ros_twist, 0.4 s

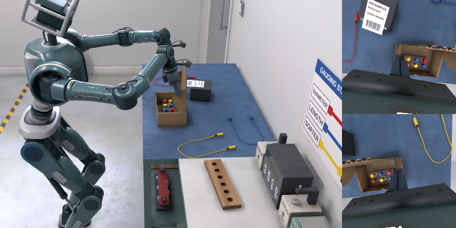R 576 -101 177, 29 1 -96, 4 -100 0, 2. L 580 99 178, 29 -3 -96, -10 -99 0, 2. Base. Camera 370 -1657 1003, 10 85 -51, 99 -10 2

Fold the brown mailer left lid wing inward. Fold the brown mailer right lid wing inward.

right_twist: {linear: {x: -0.052, y: 0.012, z: -0.030}, angular: {x: 0.01, y: -0.57, z: -0.20}}
right_gripper: {position: 0.000}
left_twist: {linear: {x: -0.053, y: -0.007, z: -0.032}, angular: {x: -0.04, y: -0.57, z: 0.22}}
left_gripper: {position: 0.000}
cmd_vel: {linear: {x: 0.000, y: 0.000}, angular: {z: 0.000}}
